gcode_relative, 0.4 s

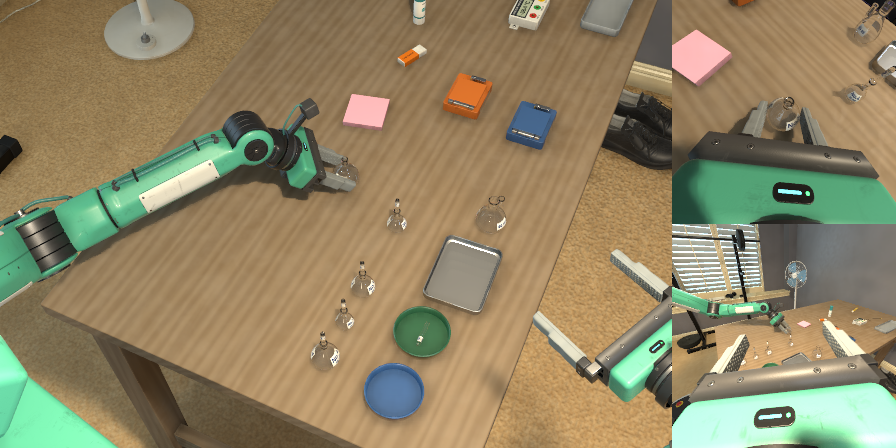R 612 -355 333, 32 94 -7, 94 -31 17, 110. L 805 139 25, 57 -48 -66, -65 -76 0, 48. Camera 64 -451 1155, 46 38 -80, 59 -81 -5

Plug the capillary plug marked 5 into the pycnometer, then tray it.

T2 G91 G1 X-0.3 Y0.5 Z49.8 A0.0 B0.0 C0.0 S42.7
